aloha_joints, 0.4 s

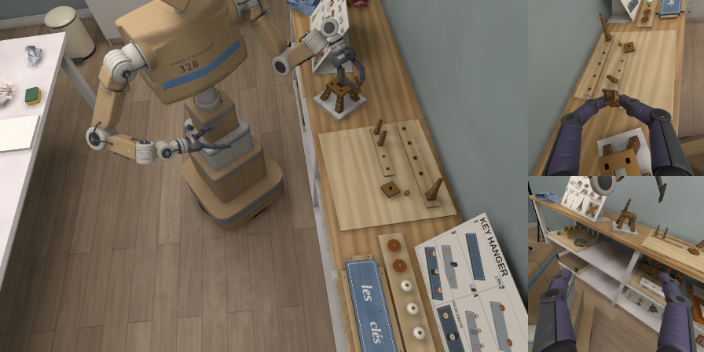R joints 2 44 -23 117 -53 10 107, 269 -95 124, 11 94 -33, 98 -5 19, 126, tips 0 -74 146, 0 74 147. L joints 33 5 18 114 39 -106 18, 509 419 254, 72 -2 -69, -22 -95 -20, 10, tips 0 11 145, 0 -16 146. Torso joints 542. Base. Camera 1206 -412 1381, -45 24 -86, 59 80 -9
[0.579, 0.088, 0.313, 1.997, 0.679, -1.856, 0.322, 0.08, 0.000, 0.011, 0.145, 0.000, -0.016, 0.146, 0.030, 0.766, -0.406, 2.034, -0.927, 0.167, 1.873, 1.00, 0.000, -0.074, 0.146, 0.000, 0.074, 0.147, 0.542, 0.000, 0.000, 0.000]

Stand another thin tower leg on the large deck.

[0.582, 0.087, 0.312, 1.991, 0.679, -1.852, 0.322, 0.00, 0.000, -0.013, 0.132, 0.000, 0.021, 0.124, 0.034, 0.765, -0.407, 2.028, -0.930, 0.168, 1.873, 1.00, 0.000, -0.074, 0.146, 0.000, 0.074, 0.147, 0.542, -0.079, 0.064, -0.002]
